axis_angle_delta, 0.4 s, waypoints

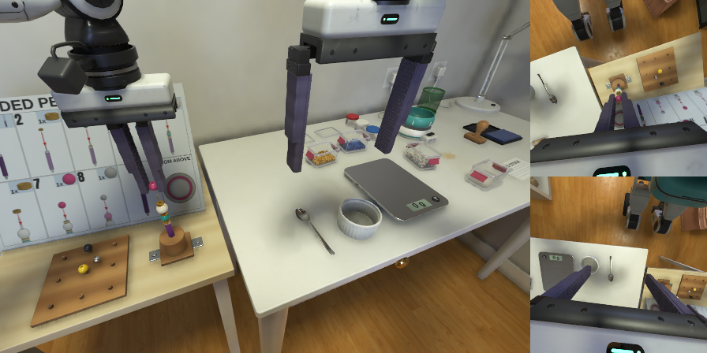R 384 -215 1022, 0 0 -100, 0 100 0, 128. L 508 50 939, 0 0 -100, 11 99 0, 15. Base. Camera 152 -28 1196, 75 -25 -61, -32 -95 0

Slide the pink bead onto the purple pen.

right position: 0.0 0.0 0.0
left position: 0.0 0.0 -1.1; rotation: 0.22 -0.49 -0.84 0.1; gripper: 1.0
base: 0.0 0.0 0.0
